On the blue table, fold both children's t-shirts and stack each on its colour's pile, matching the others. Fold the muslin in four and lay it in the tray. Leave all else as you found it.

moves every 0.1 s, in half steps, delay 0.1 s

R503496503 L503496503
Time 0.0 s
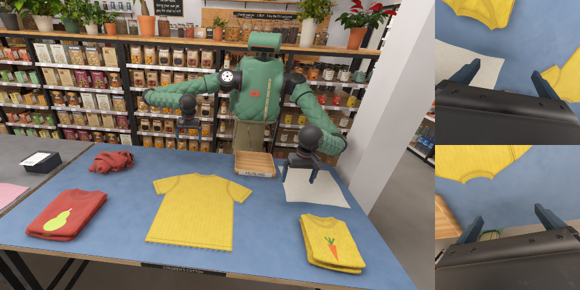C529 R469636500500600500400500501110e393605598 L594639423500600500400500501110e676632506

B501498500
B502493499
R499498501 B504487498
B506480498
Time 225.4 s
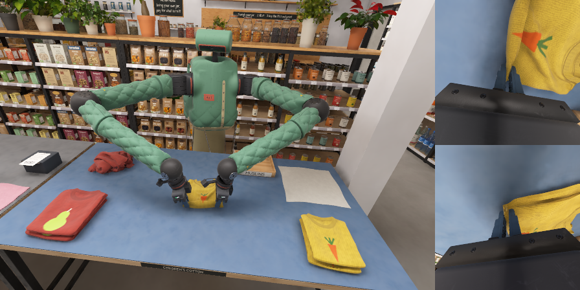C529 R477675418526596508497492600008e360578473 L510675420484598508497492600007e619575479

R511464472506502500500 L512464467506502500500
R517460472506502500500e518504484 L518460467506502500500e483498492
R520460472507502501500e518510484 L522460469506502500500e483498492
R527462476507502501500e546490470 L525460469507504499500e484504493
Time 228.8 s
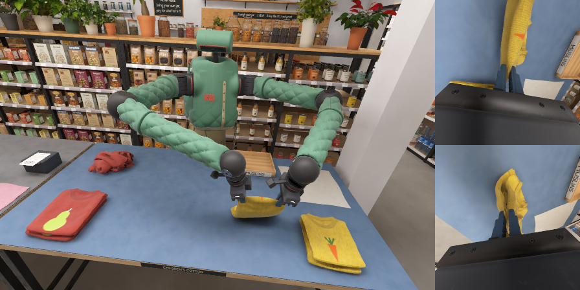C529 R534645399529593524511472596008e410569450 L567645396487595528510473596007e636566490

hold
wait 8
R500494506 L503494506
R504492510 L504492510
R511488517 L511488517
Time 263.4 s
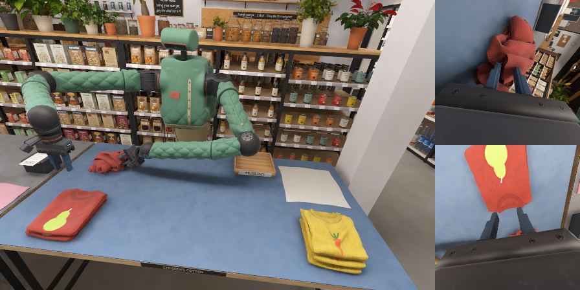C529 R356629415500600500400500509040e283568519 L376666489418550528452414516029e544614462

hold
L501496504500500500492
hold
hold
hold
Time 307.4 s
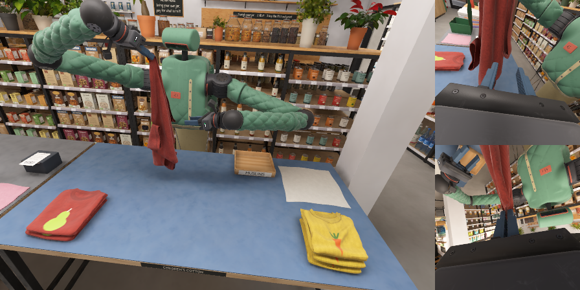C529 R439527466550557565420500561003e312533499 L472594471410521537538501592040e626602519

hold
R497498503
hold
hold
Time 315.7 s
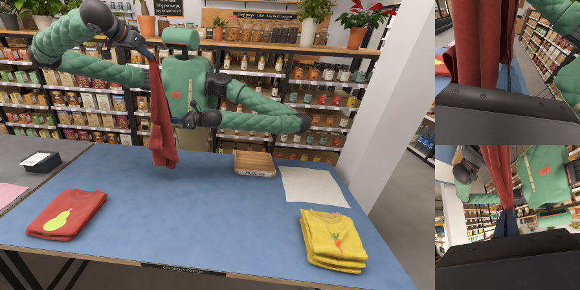C529 R439527466550557565420500561003e312534499 L448599483404517523523500597003e619605510

hold
L497498503
hold
hold
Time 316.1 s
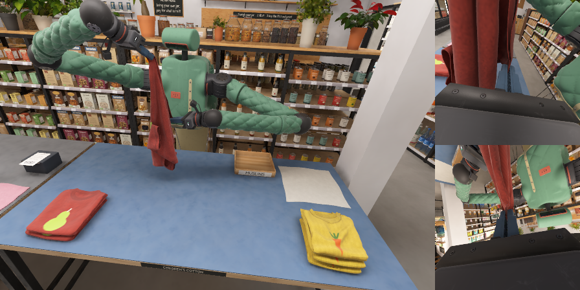C529 R439527466550557565420500561003e312534499 L448599482404517523523500597003e619605510

hold
hold
hold
hold
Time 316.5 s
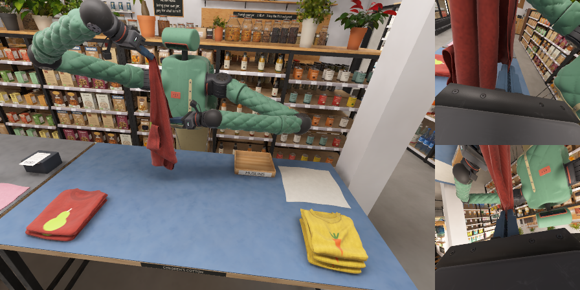C529 R439527466550557565420500561003e312534499 L448599483404517523523500597003e619605510

hold
hold
hold
hold
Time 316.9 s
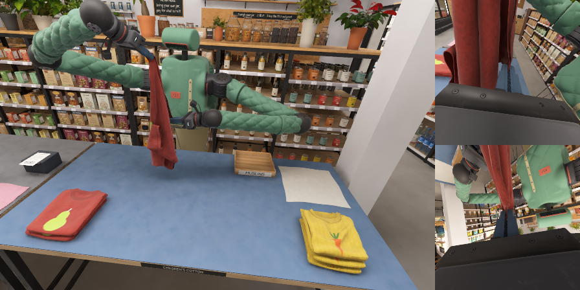C529 R439527466550557565420500561003e312534499 L448599483404517523523500597003e619605510

hold
hold
hold
hold
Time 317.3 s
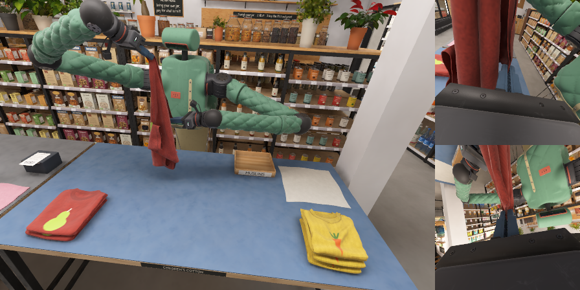C529 R439527466550557565420500561003e312534499 L448599483404517523523500597003e619605510

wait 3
L501496501499500499500
R496498501500502500500 L508496500
R494500497499506501500 L520492497499498496500
R493502493499510501500 L530490496
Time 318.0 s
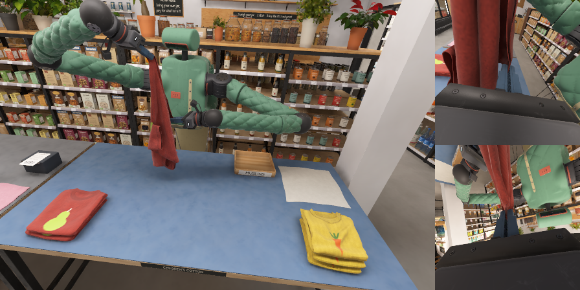C529 R438527466550557565421500562003e311534499 L450599482404518523523500597003e621604512

R491502492497514500500 L538486493499498493500e520480522
R489504489497516500500 L547484487499496493500e523472528
R487506485499520501500 L554480483497496492500
R489508483499522501500 L558478481497496489500
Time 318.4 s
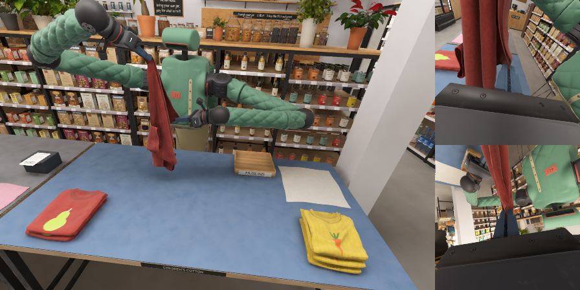C529 R437529463556559558428500570003e307534503 L460596479405523520521500598003e627598520

R487508482497524503500e485498516 L558474478497496489500
R486506483497522503500e483496517 L551472477499496490500
R486506483497522503500e485498516 L548470474499496490500
R487508482499524501500 L544468470497496489500
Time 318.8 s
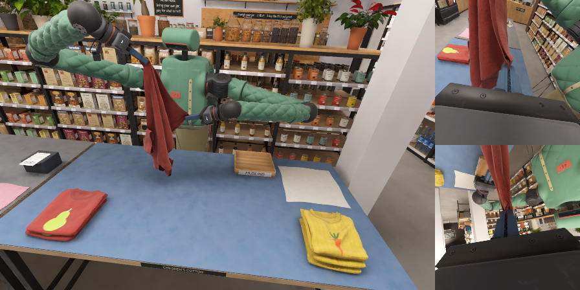C529 R435531459564561547441500581003e302533508 L472591474406530517518500598003e632591527

R484508482497522503500 L538468470497496489500
R484508482494520503500 L537464469497496489500
R486506483494520503500 L538462464496496487500
R486506486496520504500 L535458462496498487500e494476486
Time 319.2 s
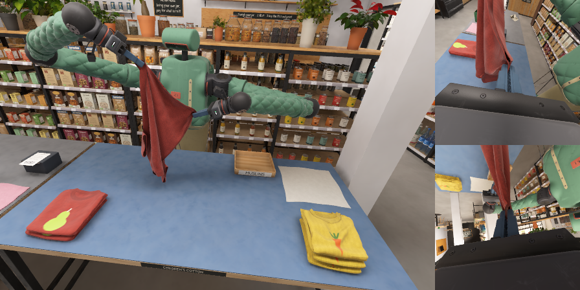C529 R432533454569563534455501589003e298532512 L481584467409538513515501599003e633587529

R484508487496520504500 L534454460496498487500
R484508487496520504500 L531452457496496487500
R483508483496520504500 L528452455496496487500
R486506483494520503500 L524452453494496489500
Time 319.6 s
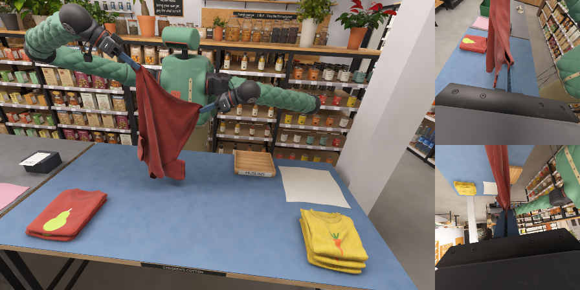C529 R430535451571566524467502594003e295531516 L488576459412546510513502599003e633583527

R486508480494520503500 L519454452494496489500
R486506480496520504500 L514454452496496487500
R484506479497520503500e504498499 L507456453496496487500e473478454
R483508478496518504500e503494506 L504458453496496487500
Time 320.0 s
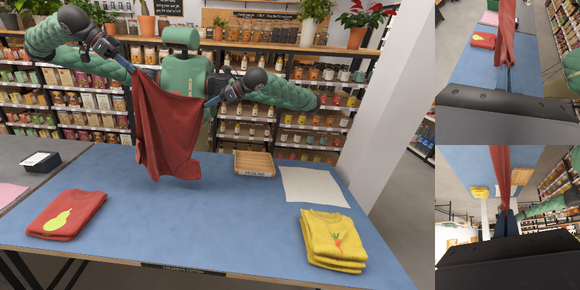C529 R427538445572569509483505598003e292529520 L493565446417555506510505599003e628578519

R483510472496516504500e507492501 L501460450496498487500
R486508469497514506500e511494491 L498462451497498486500
R486510463497512506500e513498484 L498462448497498486500
R484512459497512506500e514498483 L498462445496498484500
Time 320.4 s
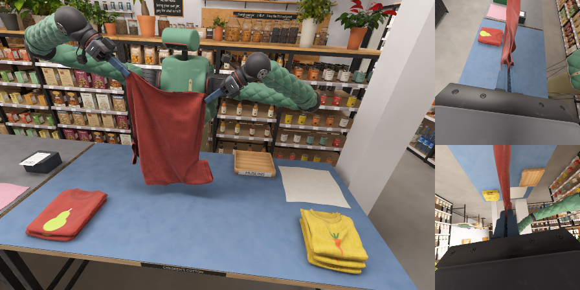C529 R424540438570572500494506600003e293527521 L494557435423563503509506599003e621572509

R483512455497512506500e517496483 L495464445496498484500
R483510455497512506500e520494480 L493464448496498487500
R486510458499512504500 L494466452496498487500
R488508460499510504500 L495468456496498487500e457468458
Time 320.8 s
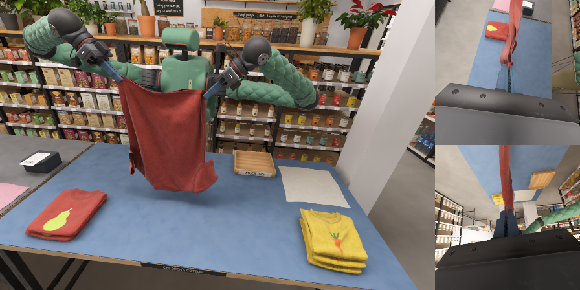C529 R421543428566574493503508600003e295525520 L494550422430571501509508599003e613566499

R488508466499508504500 L494476463497498492500
R491504475497506503500 L493480473497498494500
R493500484499506501500 L494488483499498496500
R496500493499504501500 L497490492499500496500
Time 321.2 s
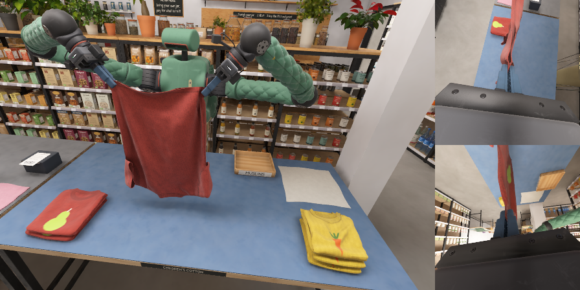C529 R419546420564576488508508599003e297525518 L493546414434575499509509599003e608562495

L499494499
L499496501
hold
hold
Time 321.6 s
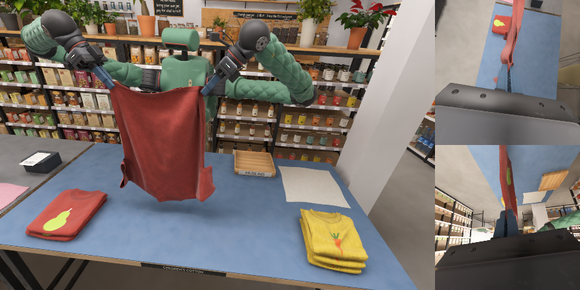C529 R419546420563576487509509599003e297525518 L493546413435576499509509599003e607561494

hold
hold
hold
hold
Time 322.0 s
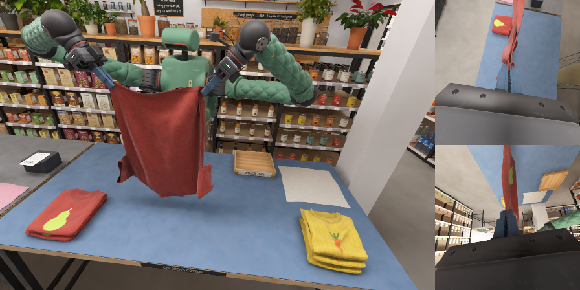C529 R419546420563576487509509599003e297525518 L493546413435576499509509599003e607561494

hold
hold
hold
hold
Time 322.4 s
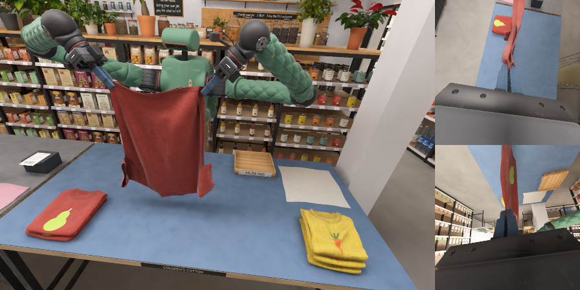C529 R419546420563576487509509599003e297525518 L493546413435576499509509599003e607561494

hold
hold
hold
hold
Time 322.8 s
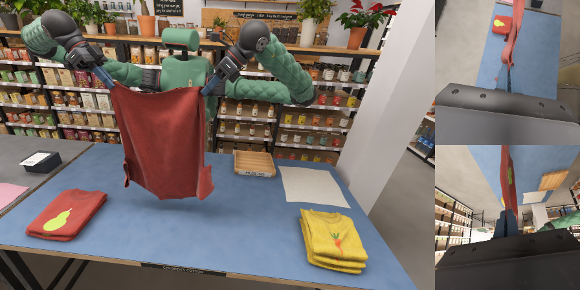C529 R419546420563576487509509599003e297525518 L493546413435576499509509599003e607561494

hold
hold
hold
hold
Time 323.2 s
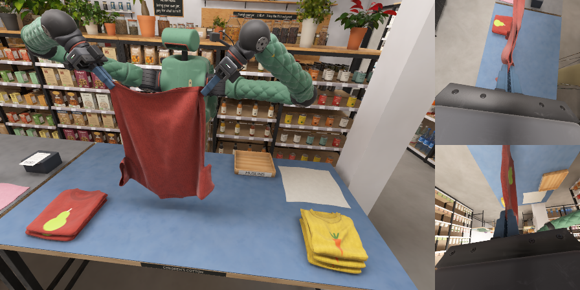C529 R419546420563576487509509599003e297525518 L493546413435576499509509599003e607561494

hold
hold
hold
hold
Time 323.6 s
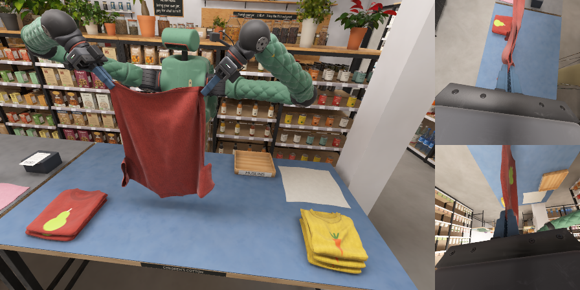C529 R419546420563576487509509599003e297525518 L493546413435576499509509599003e607561494

hold
hold
hold
hold
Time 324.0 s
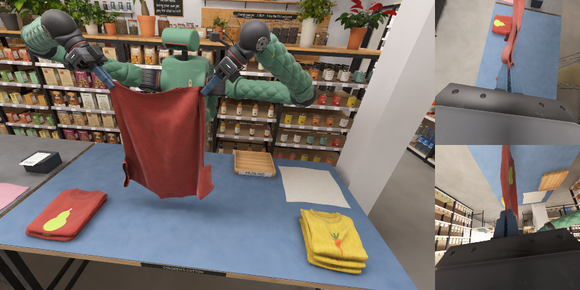C529 R419546420563576487509509599003e297525518 L493546413435576499509509599003e607561494

hold
hold
hold
hold
hold
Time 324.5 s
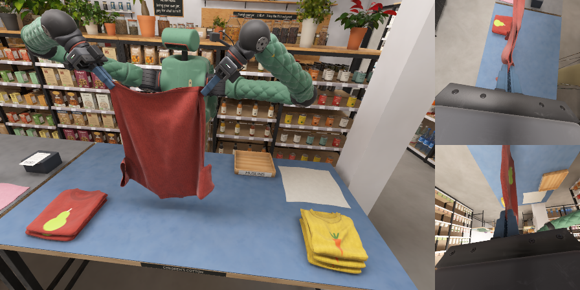C529 R419546420563576487509509599003e297525518 L493546413435576499509509599003e607561494

hold
hold
hold
hold
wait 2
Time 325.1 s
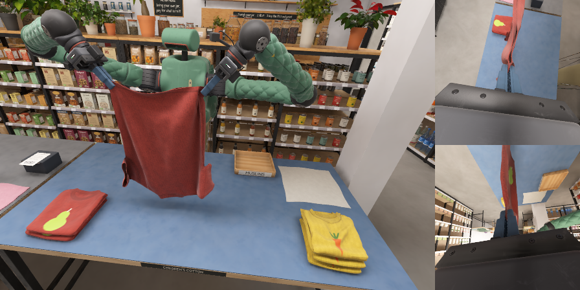C529 R419546420563576487509509599003e297525518 L493546413435576499509509599003e607561494

hold
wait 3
R499496501
R499496499 L497496500 B499500500
R497498494 L497496494 B496499500
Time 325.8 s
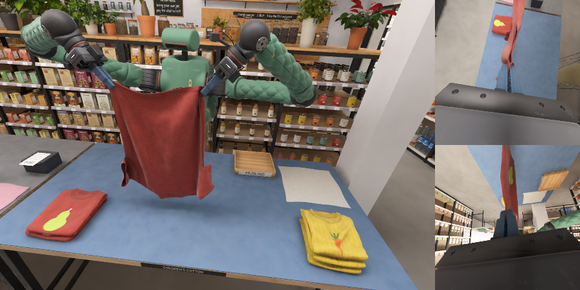C529 R419546419563576487509509599003e298525518 L493546413435576499509509599003e607561494

R499498490 L499496490 B493499500
R497494489 L497494489 B492499500
R498494484 L498494484 B490499499
R498498479e522502472 L498496479 B488499500
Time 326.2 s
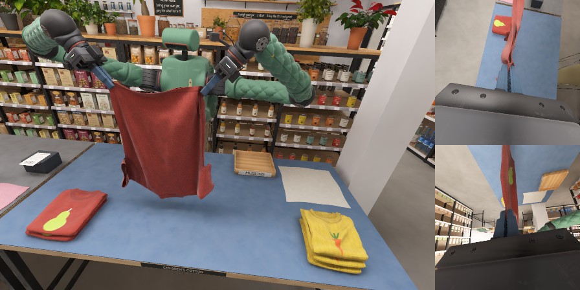C529 R418546419563576487509509599003e299525519 L492545413435576499509509599003e605561496

R498498476 L498498476 B486500500
R498496473 L498496473 B485499500
R497498475 L498496473 B485499500
R497498472 L496496473 B485499500
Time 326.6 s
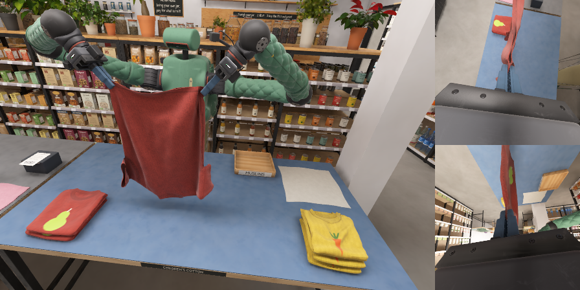C529 R419546419563576488509509599003e302525522 L493545413435576499509509599003e602561499

R497498472 L496498473 B485499500
R497496475 L497498475 B485499500
R497496477 L498496476e476494482 B486499500
R498496482 L498494482e476496482 B488499500
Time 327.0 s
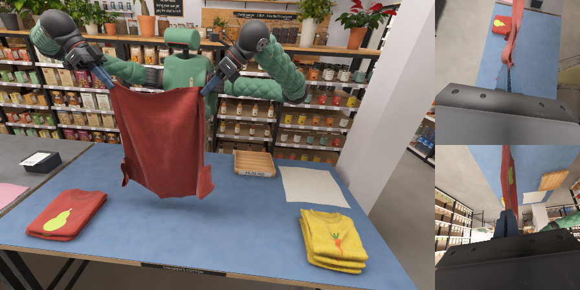C529 R418546419563576487509509599003e305525524 L492546413435576499509509599003e599561501

R498498484 L498494484e477498483 B490499500
R497498486e521504479 L497498486e479504482 B492499500
R497498489 L497498489 B494500500
hold
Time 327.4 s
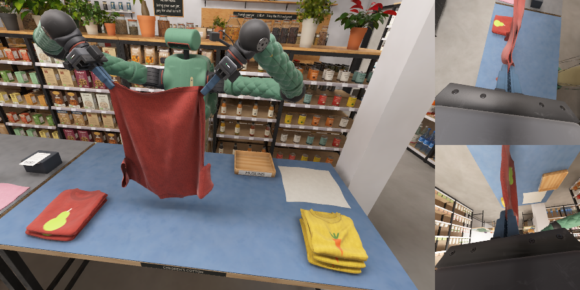C529 R418546420563576487509509599003e307526526 L492545413435576499509509599003e597559504

L499496501
hold
hold
hold
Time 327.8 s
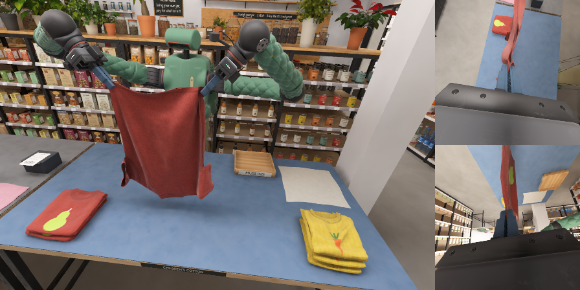C529 R419546419563576487509509599003e308525527 L493546413435576499509509599003e596559504

L497496506
hold
hold
hold
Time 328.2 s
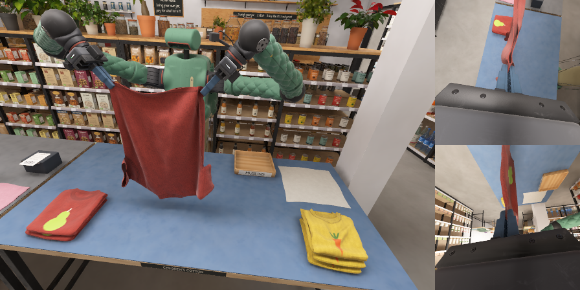C529 R419546420563576487509509599003e308525527 L492546413435576499509509599003e597559505

hold
hold
hold
hold
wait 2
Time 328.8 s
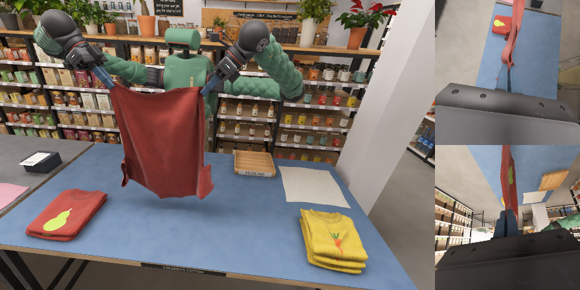C529 R419546420563576487509509599003e308525527 L492546413435576499509509599003e597559505

L499496501
R499498499 L500496500
R500498494 L501496496
R504496487501500501500 L506496486501500499500
R506494480 L508496477
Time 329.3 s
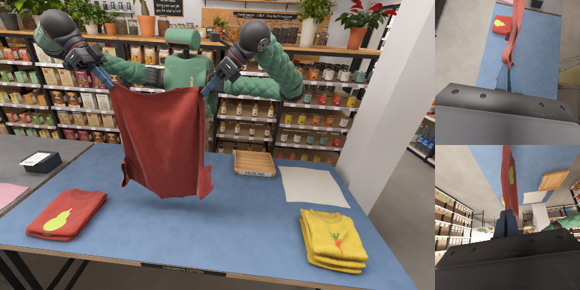C529 R419546418563577488509508599003e309525525 L493546411436576499509509599003e595559504

R505496469500500503500 L511496469501500496500
R507496462501500504500 L512496462500498494500
R507494453503500506500 L512494453500498494500
R505496446503502506500 L512496445503500494500e442484465
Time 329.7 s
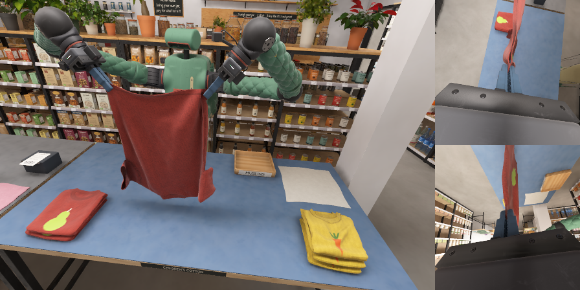C529 R421546410561578489509507599003e315525521 L496545404438578500509508599003e592558501

R504498439501502504500 L508498438501500493500e430478460
R499500429503500506500e586510441 L502498429501498493500e416480454
R494510418500500506500e594518436 L495510419499498493500e402484448
R492522414497502506500e596530434 L489524414496500493500e396490448
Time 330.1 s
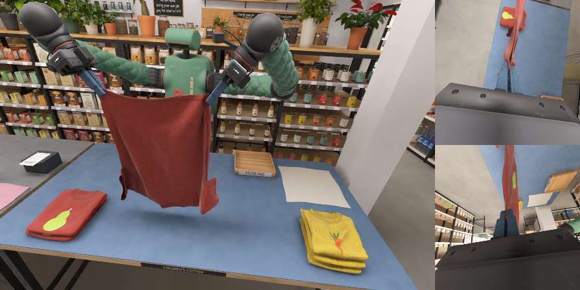C529 R422546393558581491508506599003e332525510 L498547386442581501509505599003e576552492

R490538439497502506500e568536451 L491536438494500494500e423504464
R494546475494502506500 L494544475493498496500
R499554518492502506500 L500556517490498496500
R502564547490500504500 L505564547490498496500
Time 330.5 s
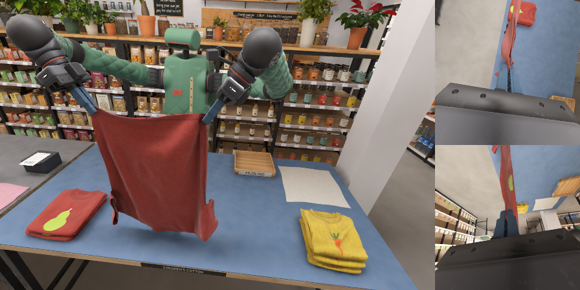C529 R421558385554583487509509599003e334529507 L497558378445583497509510599003e574556491

R502568558490500504500 L503566559491500497500e552550521
R502574561493500504500 L503572559491500497500e553548524
R502568558494500503500 L502568558e545544522
R503566557496500501500 L503564557496500499500
